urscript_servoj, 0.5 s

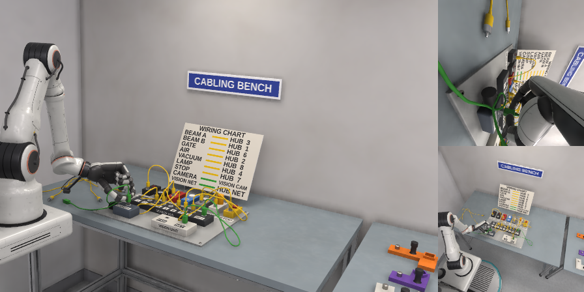R joints -26 28 138 -123 77 76, 512 -59 75, 5 -86 -50, 100 3 6, 2, tips 25 49 154, 26 81 157, 9 64 89, -14 62 79, -31 59 72. Torso joints 573. Base. Camera -714 -1129 671, 85 48 -22, 50 -87 6
servoj([-0.4511, 0.4858, 2.4092, -2.1553, 1.3360, 1.3228])
rq_move(252)
set_thumb([0.025, 0.049, 0.154])
set_index([0.026, 0.081, 0.157])
set_middle([0.009, 0.064, 0.089])
set_ring([-0.014, 0.062, 0.079])
set_little([-0.031, 0.059, 0.072])
set_torso([0.573])
set_base([0.000, 0.000, 0.0000])

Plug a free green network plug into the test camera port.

servoj([-0.4487, 0.5208, 2.4017, -2.1714, 1.3416, 1.3489])
rq_move(255)
set_thumb([0.027, 0.064, 0.148])
set_index([0.029, 0.067, 0.149])
set_ring([-0.015, 0.062, 0.079])
set_base([0.000, 0.000, 0.0001])
